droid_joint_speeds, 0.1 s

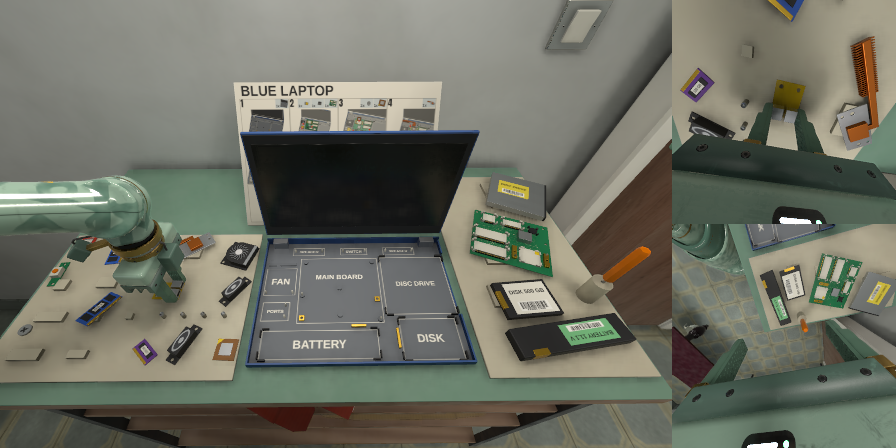R joints 165 72 -133 111 164 -132 -7, 372 -392 332, 0 2 -100, 100 1 0, 110. L joints 107 54 -126 108 107 -73 161, 443 299 21, -1 0 -100, 100 -4 -1, 31. Torso joints 322. Base. Head -1 47. Camera 151 -1 508, 68 -1 -73, -1 -100 0

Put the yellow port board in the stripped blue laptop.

[0.00, 0.00, 0.00, 0.00, 0.00, 0.00, 0.00, 0.00, 0.06, 0.01, 0.01, 0.02, 0.06, -0.06, 0.01, 1.00, 0.000, 0.000, 0.000, 0.00, 0.00, 0.00]
